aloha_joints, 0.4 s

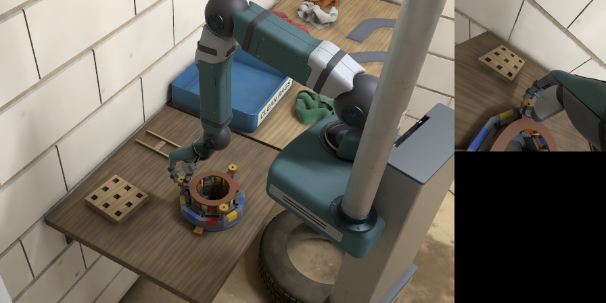R joints -12 69 115 -38 10, 494 111 102, -7 10 -99, 100 5 -6, 15, tips 16 32 124, 24 60 125, 6 65 124. Torso joints 920. Base. Camera -300 812 1214, 48 -55 -68, -72 -70 5
[-0.201, 1.205, 2.008, -0.665, 0.183, 0.16, 0.016, 0.032, 0.124, 0.024, 0.060, 0.125, 0.006, 0.065, 0.124, 0.920, 0.000, 0.000, 0.000]

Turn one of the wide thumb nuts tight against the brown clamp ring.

[-0.182, 1.216, 2.020, -0.703, 0.326, 0.00, 0.020, 0.063, 0.110, 0.021, 0.045, 0.119, 0.005, 0.048, 0.117, 0.921, 0.000, 0.000, 0.000]
